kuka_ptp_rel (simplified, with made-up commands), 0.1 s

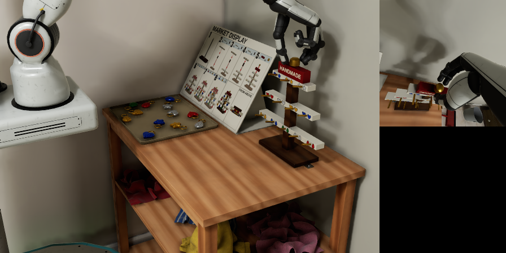R joints 22 28 86 -6 34 -12, 743 -247 312, 0 0 -100, 94 -34 0, 36, tips 21 38 176, 34 95 178, 9 95 178, -14 57 94, -30 55 84. Torso joints 567. Camera -146 -1335 726, 41 81 -42, 89 -45 -1

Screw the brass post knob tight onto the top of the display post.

GRIP(31.1)
SET_thumb({thumb_x 0.6, thumb_y 4.2, thumb_z 0.0})
SET_index({index_x 0.2, index_y -5.2, index_z 0.0})
SET_middle({middle_x -1.0, middle_y -5.5, middle_z -0.9})
